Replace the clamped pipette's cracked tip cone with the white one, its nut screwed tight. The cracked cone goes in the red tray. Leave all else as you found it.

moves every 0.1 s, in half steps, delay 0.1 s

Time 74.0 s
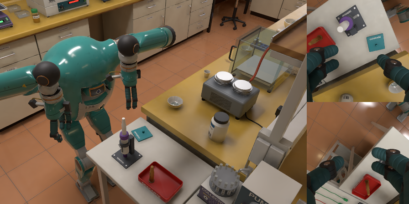C539 R428665407500600500507500600039t500471645i512528646m488528646e359634416 L484662457500600500474500597055t500536645i512464647m488464646e521625520

L528488556502486501500
L515490534500490500500
L506496515
hold
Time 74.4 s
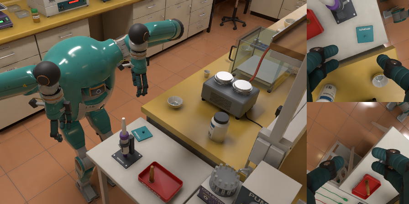C539 R428665407500600500507500600039t500471645i512528646m488528646e359634416 L489660468500600499465500594055t500536645i512464647m488464646e526625528

hold
hold
hold
hold
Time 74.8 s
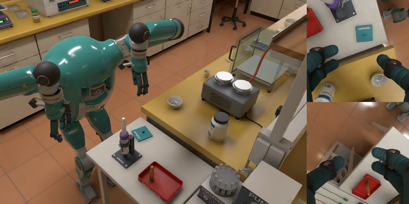C539 R428665407500600500507500600039t500471645i512528646m488528646e359634416 L489660468500600500465500594055t500536645i512464647m488464646e526625528

hold
hold
hold
hold
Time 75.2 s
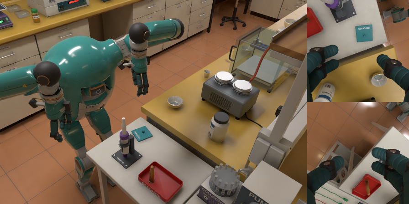C539 R428665407500600500507500600039t500471645i512528646m488528646e359634416 L489660468500600500465500594055t500536645i512464647m488464646e526625528

done
